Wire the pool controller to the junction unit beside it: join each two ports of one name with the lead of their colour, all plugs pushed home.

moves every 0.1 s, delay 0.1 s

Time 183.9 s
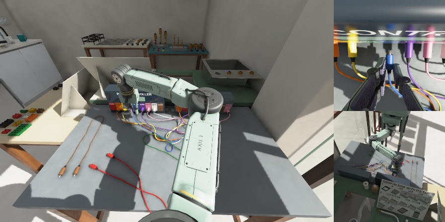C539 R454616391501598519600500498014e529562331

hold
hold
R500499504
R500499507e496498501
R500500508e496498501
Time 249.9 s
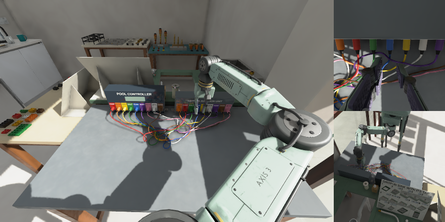C539 R544607384500600504600500497029e572557296

R499484439507500500540e525491436
R498484439508500500540e521495434
R498486444506500501540e514499441
R499489453503500501540e508500452
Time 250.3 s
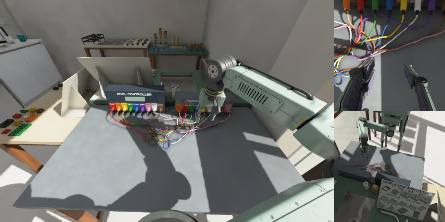C539 R544599358501599517600499497061e583553268

R499492467501500501540e504500468
R499495480
R500498490
hold
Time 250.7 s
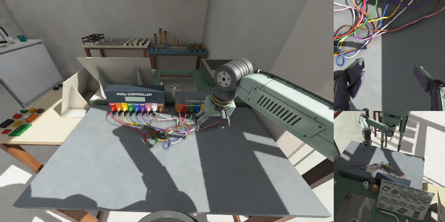C539 R543595343501598521600500497096e585553253

hold
hold
hold
hold
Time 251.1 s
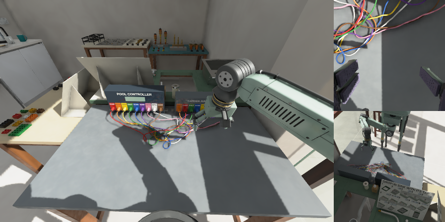C539 R543595342500598520600500497110e585553252

hold
hold
hold
hold
